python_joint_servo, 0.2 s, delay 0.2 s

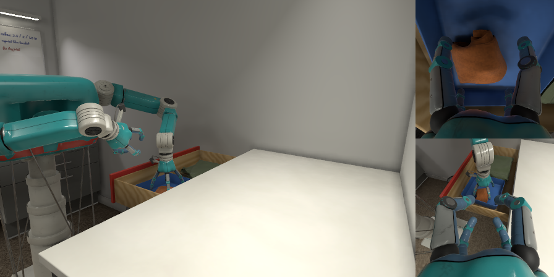R joints 71 17 -47 66 -69 69 -106, 481 106 967, -28 82 -50, 79 -10 -60, 50, tips 0 -32 123, 31 0 123, 0 31 123, -31 0 124. L joints 47 68 -69 108 67 -71 12, 393 353 714, 0 5 -100, -75 66 3, 126, tips 0 73 123, 73 0 123, 0 -73 123, -73 0 123. Torso joints 395. Base. Camera 1189 -435 1177, -58 79 -21, 81 59 2
right.servo_j([1.245, 0.291, -0.819, 1.145, -1.206, 1.201, -1.858])
right.gripper.move(0.050)
right.move_thumb(0.000, -0.032, 0.123)
right.move_index(0.031, 0.000, 0.123)
right.move_middle(0.000, 0.031, 0.123)
right.move_ring(-0.031, 0.000, 0.124)
left.servo_j([0.812, 1.181, -1.211, 1.885, 1.170, -1.245, 0.204])
left.gripper.move(0.126)
left.move_thumb(0.000, 0.073, 0.123)
left.move_index(0.073, 0.000, 0.123)
left.move_middle(0.000, -0.073, 0.123)
left.move_ring(-0.073, 0.000, 0.123)
torso.move(0.395)
base.move(0.000, 0.000, 0.000)

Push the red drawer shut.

right.move_ring(-0.031, 0.000, 0.123)
left.servo_j([0.833, 1.295, -1.158, 2.061, 1.198, -1.288, 0.272])
left.move_index(0.073, 0.000, 0.124)
